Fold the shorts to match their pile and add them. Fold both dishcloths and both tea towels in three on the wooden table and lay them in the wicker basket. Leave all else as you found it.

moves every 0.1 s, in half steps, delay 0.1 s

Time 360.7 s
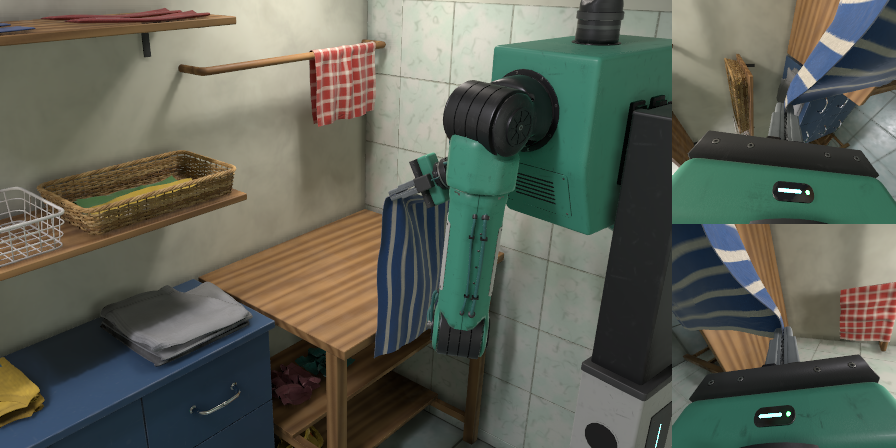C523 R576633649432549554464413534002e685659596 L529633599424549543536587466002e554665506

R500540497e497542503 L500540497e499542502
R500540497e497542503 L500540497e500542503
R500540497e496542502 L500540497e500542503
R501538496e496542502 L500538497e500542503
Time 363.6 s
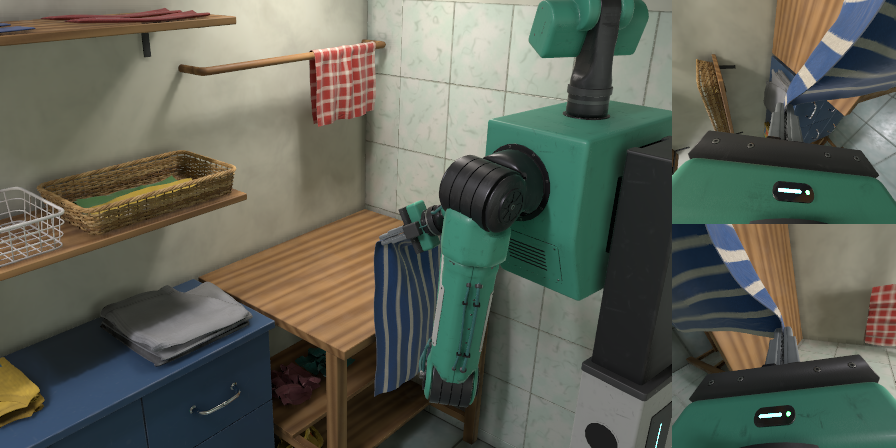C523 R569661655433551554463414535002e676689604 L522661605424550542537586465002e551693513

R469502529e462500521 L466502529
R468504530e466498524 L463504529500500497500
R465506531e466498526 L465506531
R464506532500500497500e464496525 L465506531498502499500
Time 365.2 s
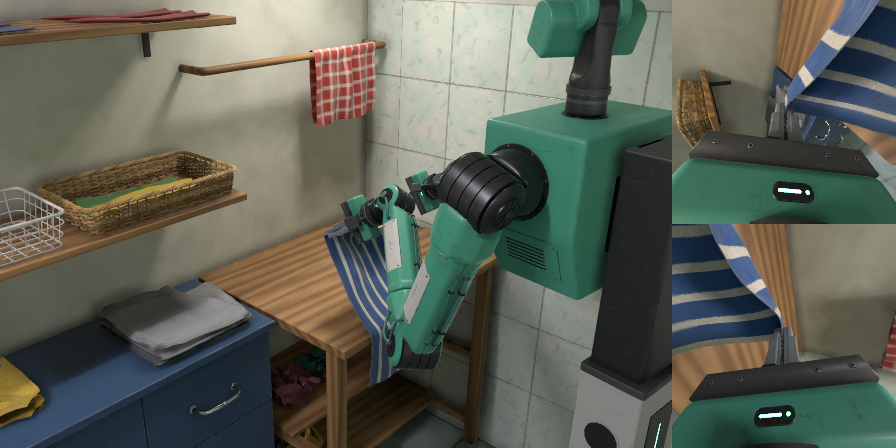C523 R538671685436556552459417538002e647683623 L490670635426554541541583462002e535686533

R466520532497500497500e467488515 L463520529497502497500
R465522531e466488516 L463520529
R466522529498500499500e467486515 L466522529498500499500
R468520530498500499500e467486515 L469522529500500497500
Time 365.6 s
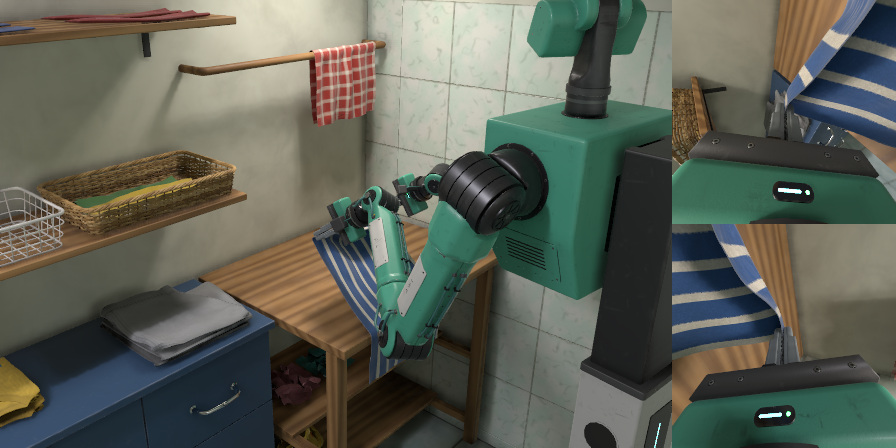C523 R530676693436558551458418540002e640681626 L482676642428556540541582460002e532684538

R469520529498500496500 L469522529498500496500
R467520528498500496500 L469520529
R467520528497500497500 L469520529497500497500
R470522527497500497500 L469522526497500497500
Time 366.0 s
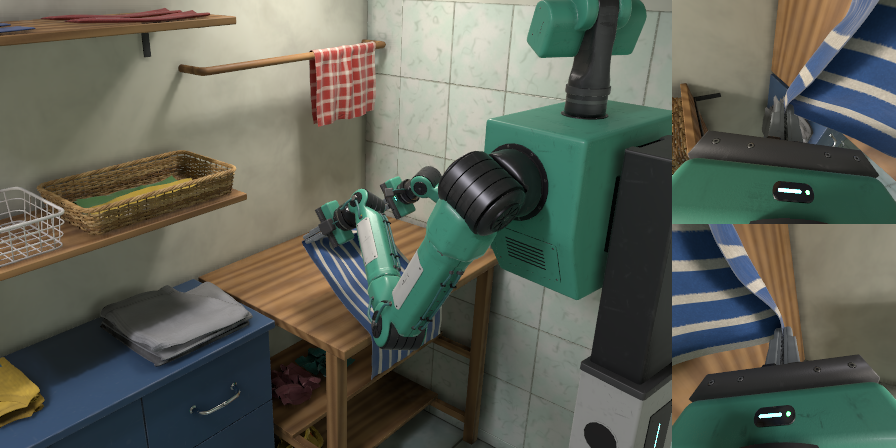C523 R523681700438560550456420541002e633677629 L475681649428558539543580459002e529680543

R471522526497500497500 L470522525498502496500
R471522526497500497500 L471522526498502496500
R471522526498500496500 L471522526497500497500
R471522526498500496500 L473524527495500496500
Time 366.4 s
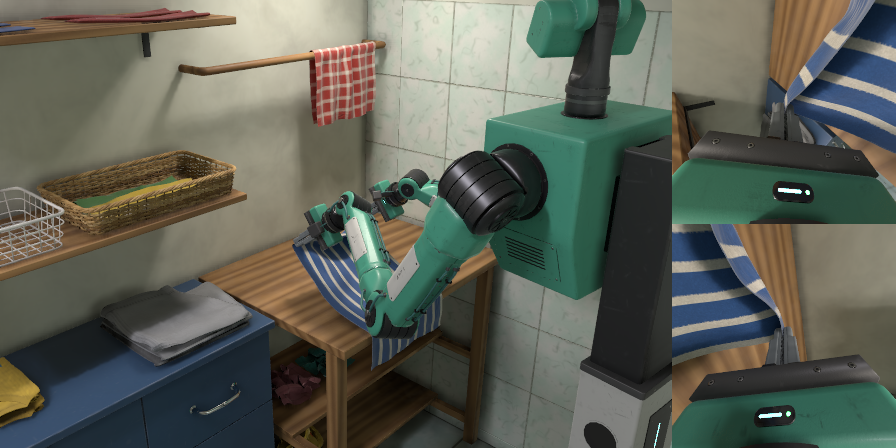C523 R516687706439563548454422543002e626672633 L468686656430561538545578457002e525676548

R474522523497500497500 L476522524
R483512512 L484512513500500497500
R496502502 L496502502
hold
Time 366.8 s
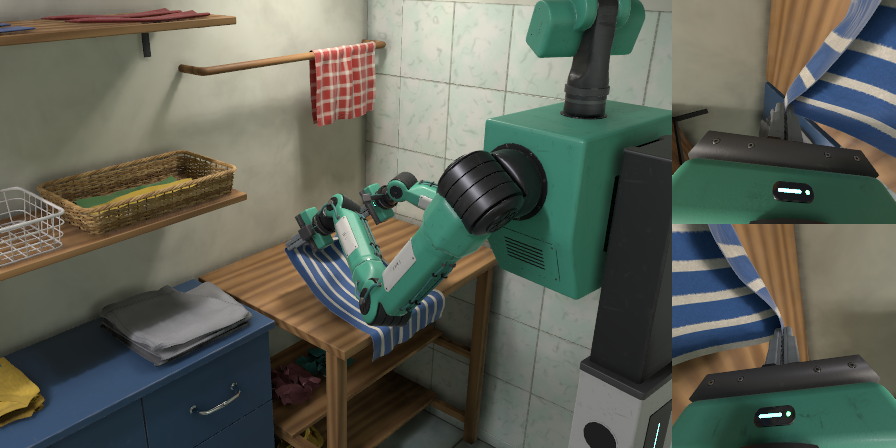C523 R511691711440564547453424544002e622669634 L463691660431563536547576456002e524674552

hold
hold
hold
R500498500
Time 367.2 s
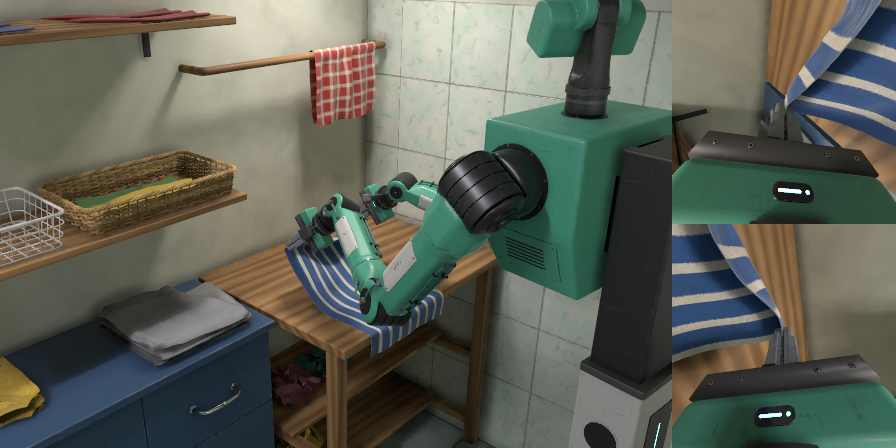C523 R512691711440564547453423544002e622670634 L464691660431563536547577456002e524674552

R502498501 L500498500
hold
hold
hold
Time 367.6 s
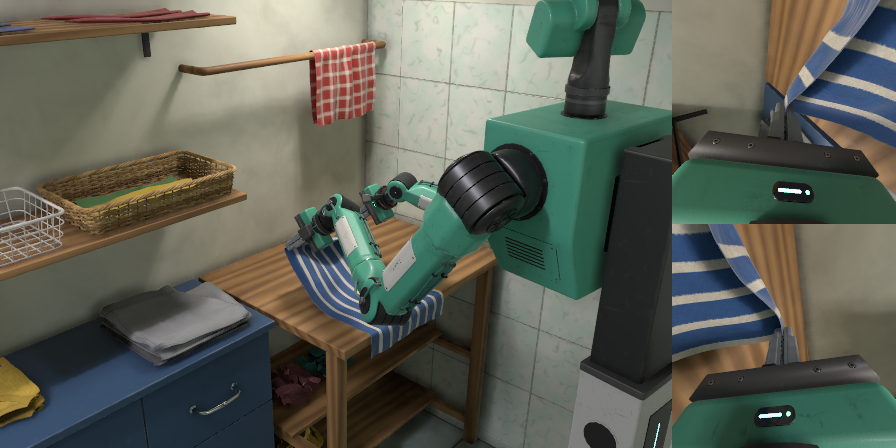C523 R512691711440564547453423544002e622669635 L463691660431563536547577456002e524673552

hold
hold
hold
hold
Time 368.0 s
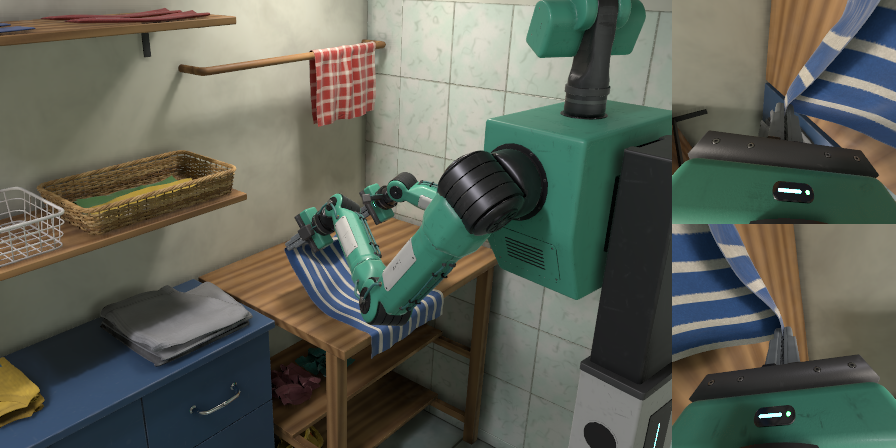C523 R512691711440564547453423544002e622669635 L463691660431563536547577456002e524673552

hold
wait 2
R492498504500500497500 L493500505
R483500512 L486502511498500499500
R479500516498500499500 L483502515
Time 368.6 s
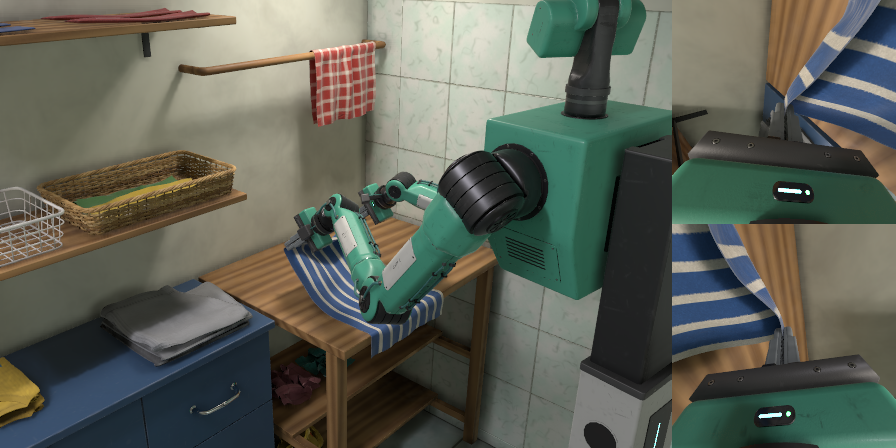C523 R510691713440565547452424544002e620667636 L462691662431563536547576455002e523672553

R480502515 L483502515
R480498515 L483502515498500499500
R483500512498500499500 L486500511
R491498508 L492500507
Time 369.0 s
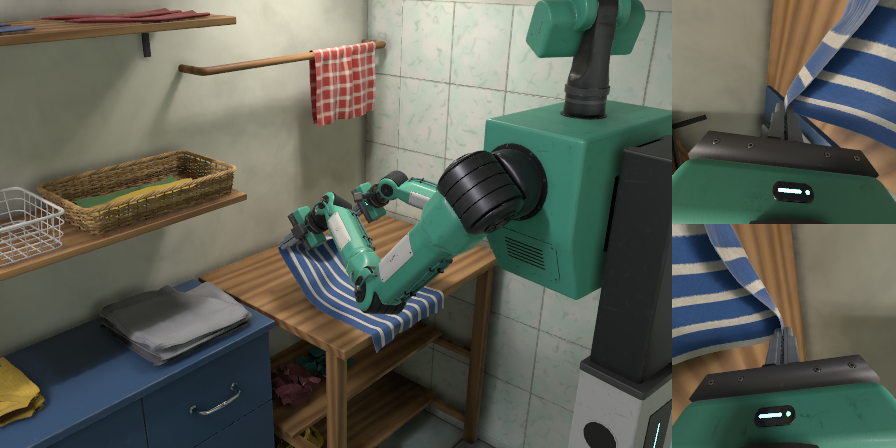C523 R505692716441566546452425545002e614663638 L458692665432564535548575455002e521668557

hold
hold
hold
hold
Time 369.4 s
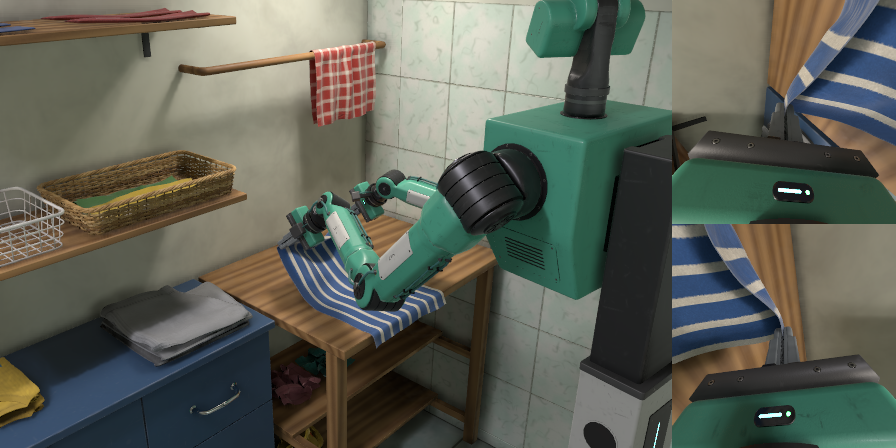C523 R505692717441566546452425545002e614662638 L458692666432564535548575455002e521668558

hold
hold
R501496496
hold
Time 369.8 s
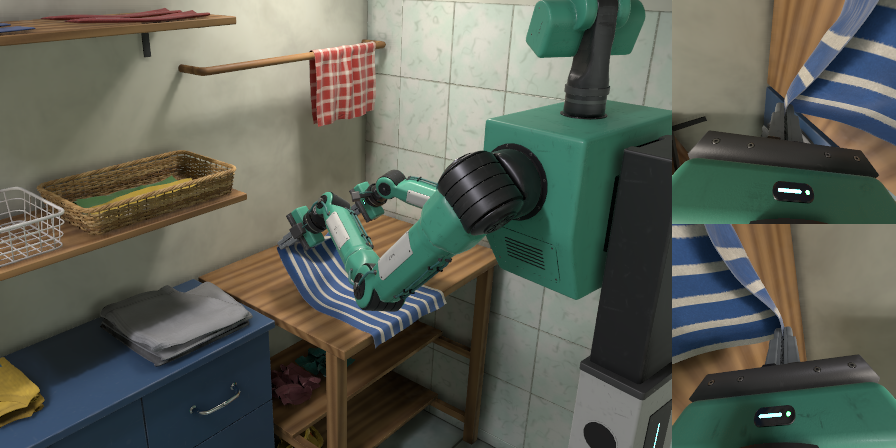C523 R505692717441566546452425545002e614662638 L458692666432564535548575455002e521668558

hold
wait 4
R497498503 L496498499
R495498509 L490500502500500497500
R493500512500500497500 L489500504
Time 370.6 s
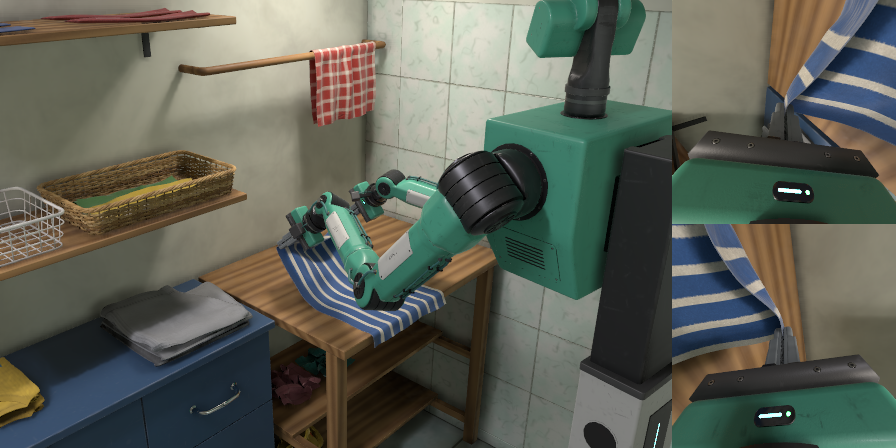C523 R504692718441566546452425545002e613661639 L456692666432565535548575455002e520667558

R494502511 L492498504
L496498502
R503496500
hold
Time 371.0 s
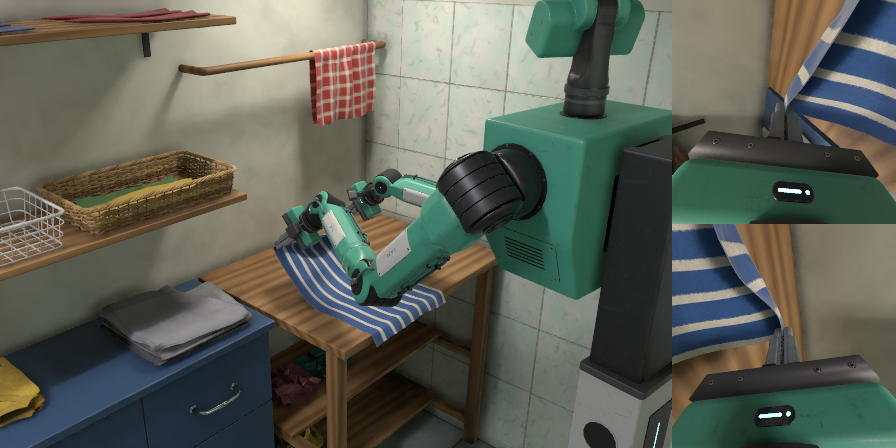C523 R503692720442567546451426545002e611659640 L455693667433565535548575454002e520666559

hold
L501498498498500499500
hold
hold
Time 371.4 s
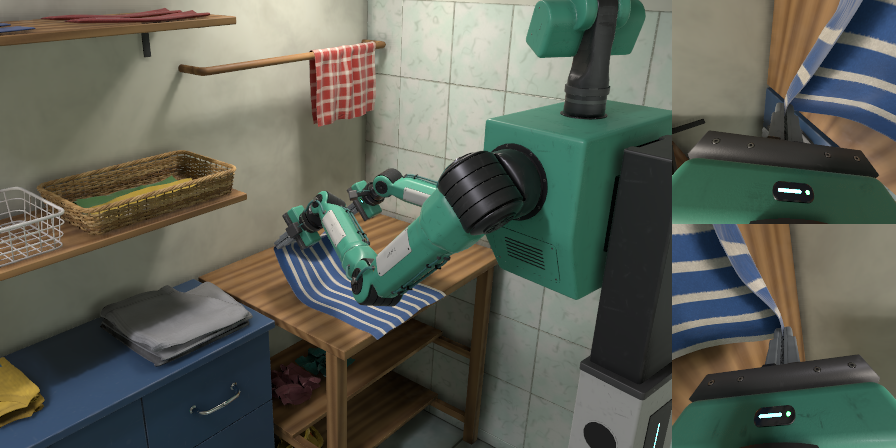C523 R504692720442567546451426545002e611659640 L455693667433566535549574454002e520666560

hold
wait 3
R513500487 L513498487
R524500476497500500500 L523498478
R530500473 L527500473498500499500
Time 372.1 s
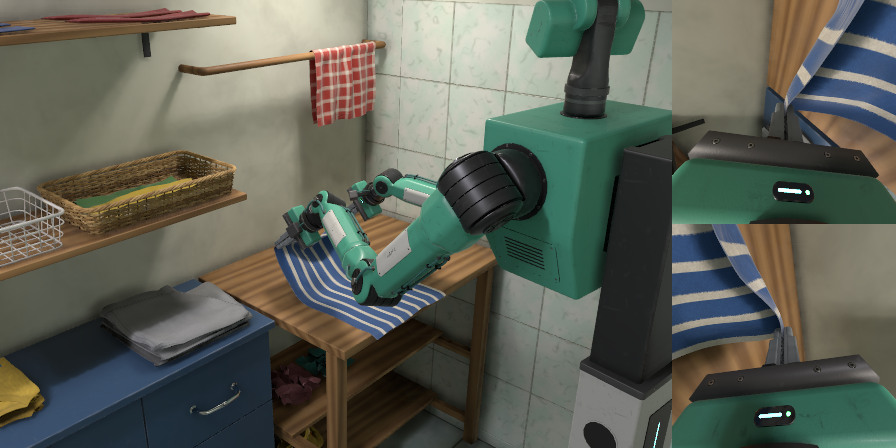C523 R505693718442567546451426546002e614662639 L457693666433566535549574454002e521668557

R529500474e517524485 L527500473
R526504475498500499500e518522484 L524504476
R524506476 L524506476498500499500
R526508477 L524506476
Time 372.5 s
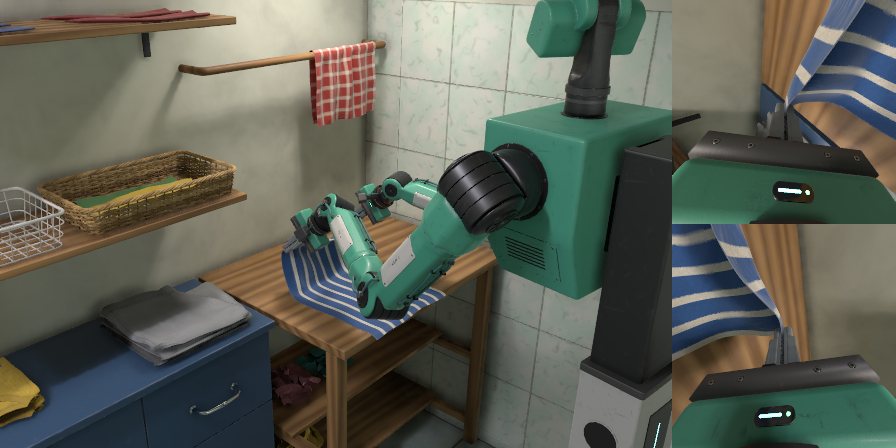C523 R511694713442568545451426547002e620668635 L462694661434566534549573453002e524673552

R526508475498500499500 L524506476498500499500
R526508475 L524508476
R524512476498500499500 L524510476498500499500
R524516476 L524516476
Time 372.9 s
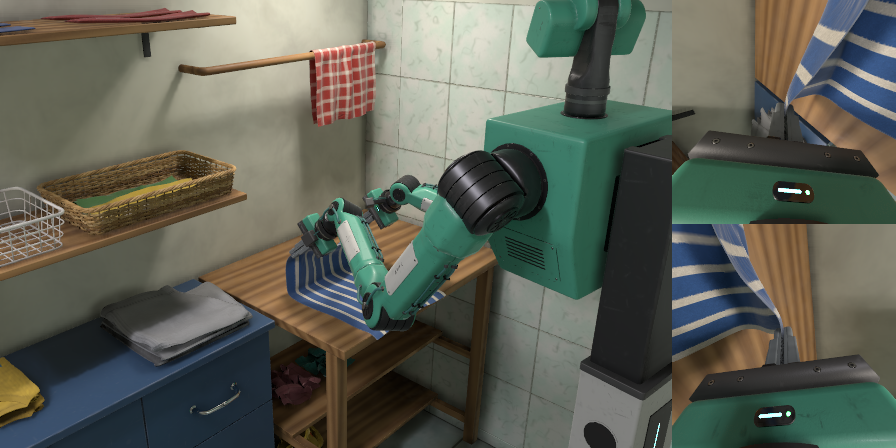C523 R517696708442568545450427547002e626673632 L468696656434567534550573453002e526677548

R524520476498500499500 L523520478498500499500
R524524476 L523524478
R524526476498500499500 L523526478498500499500
R526528477 L526528477
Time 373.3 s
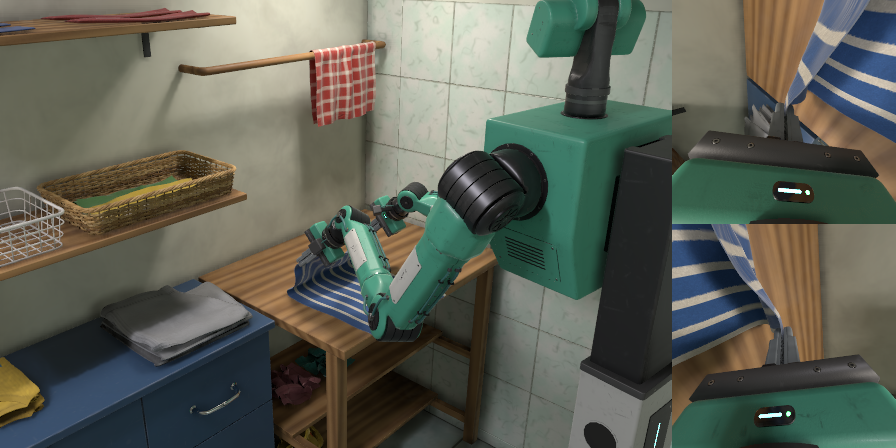C523 R522701703443569544450428548002e632677629 L473701651435568533550572452002e529681543

R525526479500500497500 L523528478498500499500
R523528478 L523528478
R522526476498500499500 L523526478500500497500
R523524478 L523524478
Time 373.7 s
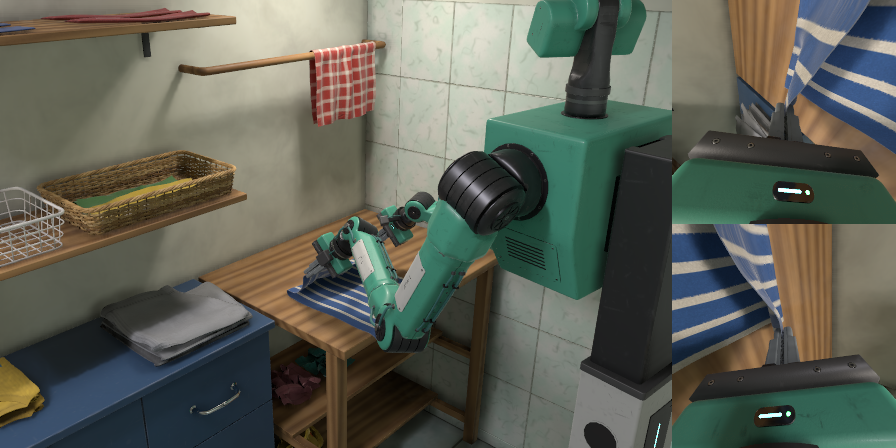C523 R527708698444570544449429548002e637680625 L478707646436569533551571451002e533684538

R525524479498500499500 L522524476498500499500
R523524478e516514480 L523524478
R523524478 L522524479
R520522478 L522522479
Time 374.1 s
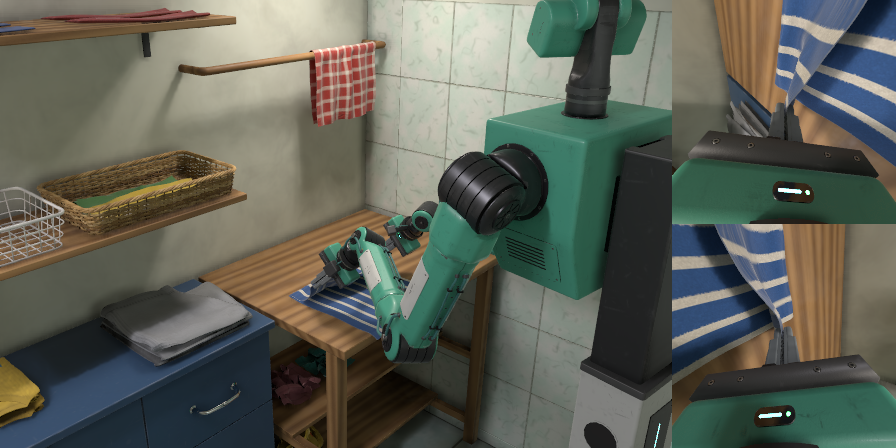C523 R532713693444571543449430549002e642684621 L483713642436570532552570451002e536687533

R522522479498500499500 L522522476498500499500
R523524478 L523524478
R522524479 L522524479
R522524479 L522524479
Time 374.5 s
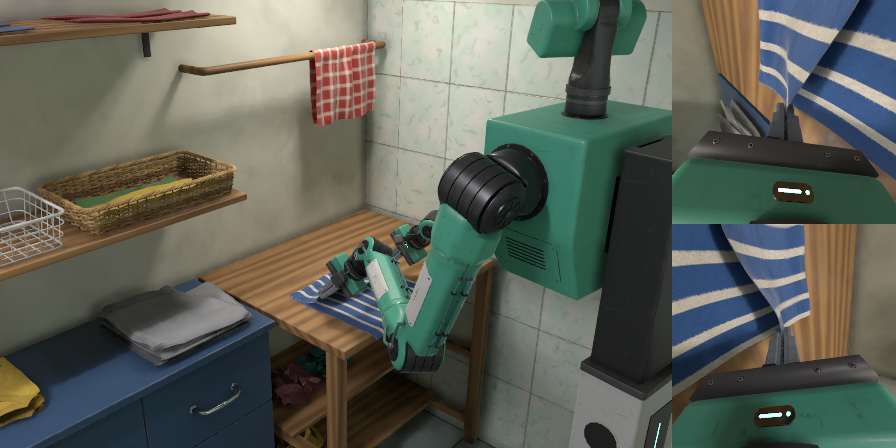C523 R537719689444571542448430550002e647686617 L488718637437570532552569450002e539689528

R521522481 L521522481498500499500
R513512487 L513512487
R504502495
R500498497498500499500 L501500498
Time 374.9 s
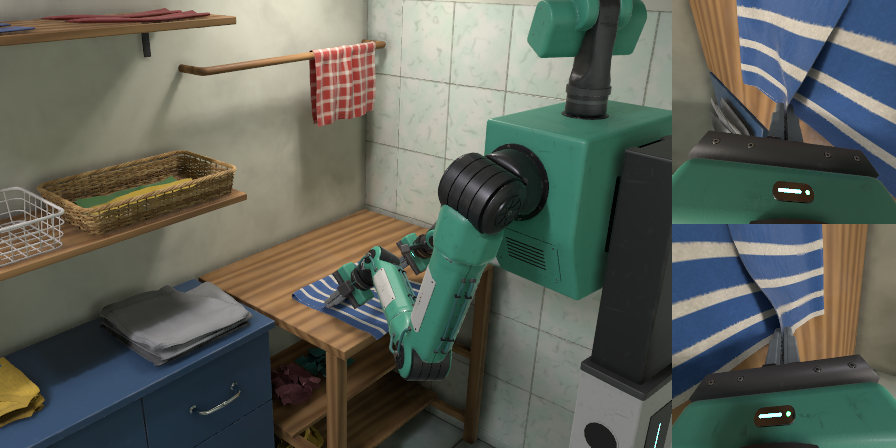C523 R540723686444571543448430549002e650687615 L491722634437571531552569450002e541690525

R500498497
hold
R501498498
hold
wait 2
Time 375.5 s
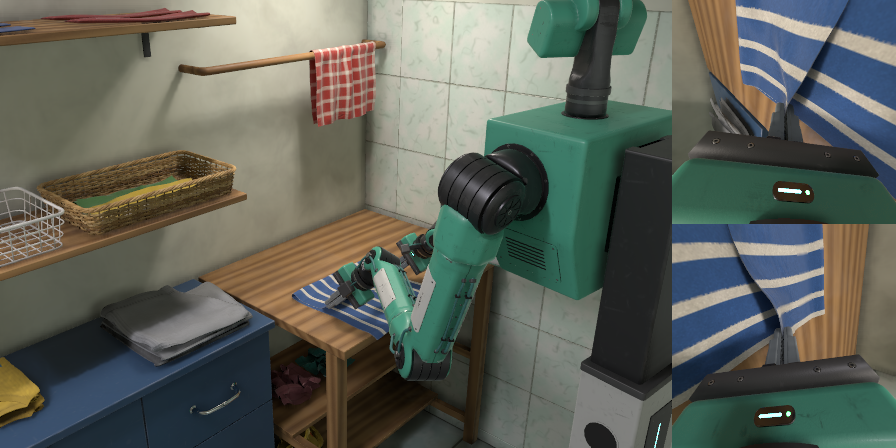C523 R540723686445572542448431550002e650687615 L491722634437571531552569450002e541690526

L501498496
hold
L501498498
hold
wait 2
